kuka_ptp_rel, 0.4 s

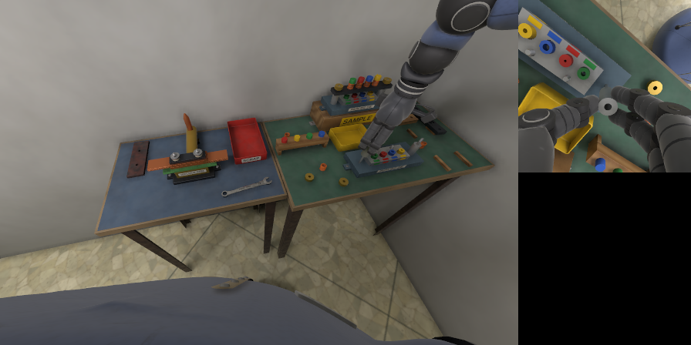R joints 126 40 -123 123 -68 18 16, 642 -208 114, 1 2 -100, -89 46 0, 11, tips 0 -17 177, 15 17 178, -15 16 178. Torso joints 547. Base. Camera 127 14 554, 57 16 -80, 27 -96 0

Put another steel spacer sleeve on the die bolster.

PTP_REL {A1 -2.96, A2 -0.14, A3 -1.11, A4 0.20, A5 1.61, A6 -3.55, A7 0.21}
GRIP(0.0)
SET_torso({t1 1.3})
